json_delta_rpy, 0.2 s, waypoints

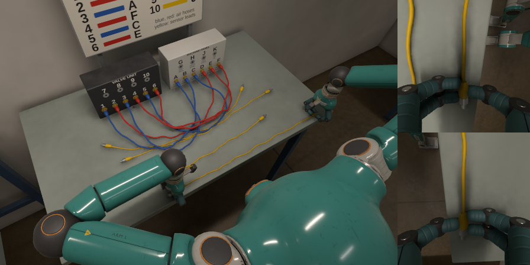R 338 -478 -3, 2 -4 -100, 100 1 2, 8, tips 0 -14 127, 12 12 129, -12 11 129. L 344 192 -3, 2 3 -100, -100 0 -2, 7, tips 0 12 127, 12 -11 128, -12 -12 129. Base. Camera 42 311 850, 46 -32 -83, -53 -85 3

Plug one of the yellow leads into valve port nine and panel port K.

{"right": {"position": {"x": 1.9, "y": 0.1, "z": 8.6}, "rotation": {"roll": 0.0, "pitch": 0.3, "yaw": 0.0}, "grip": 0.00, "thumb": {"thumb_x": 0.0, "thumb_y": 8.6, "thumb_z": -4.0}, "index": {"index_x": 0.0, "index_y": -7.4, "index_z": -2.3}, "middle": {"middle_x": 0.0, "middle_y": -7.6, "middle_z": -3.1}}, "left": {"position": {"x": 0.1, "y": 0.0, "z": -1.6}, "rotation": {"roll": 0.0, "pitch": 0.1, "yaw": -0.1}, "grip": 0.00, "thumb": {"thumb_x": 0.0, "thumb_y": -7.8, "thumb_z": -3.6}, "index": {"index_x": 0.0, "index_y": 6.7, "index_z": -2.4}, "middle": {"middle_x": 0.0, "middle_y": 6.1, "middle_z": -2.6}}}
